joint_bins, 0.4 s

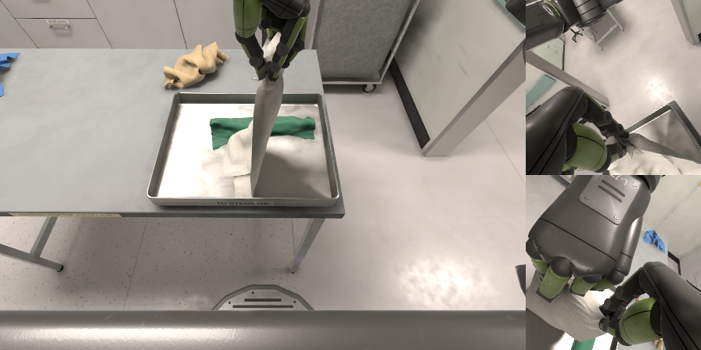R joints 99 24 -68 78 117 -84 -29, 473 -15 1123, -6 4 -100, -1 100 4, 0, tips 16 34 125, 25 48 125, 7 49 126, -10 43 56, -22 42 51. L joints 105 31 -74 105 111 -70 -8, 387 -12 1120, 7 -3 -100, -6 100 -3, 0, tips 14 -34 125, 25 -47 125, 7 -49 126, -10 -43 56, -22 -41 51. Torso joints 372. Base. Head 0 58. Camera 92 0 1326, 53 0 -85, 0 -100 0

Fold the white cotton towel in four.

117 147 131 141 127 126 120 0 128 128 128 128 128 128 128 128 128 128 128 128 128 128 128 123 110 121 125 113 139 139 0 128 128 128 128 128 128 128 128 128 128 128 128 128 128 128 128 128 128 128 128 128
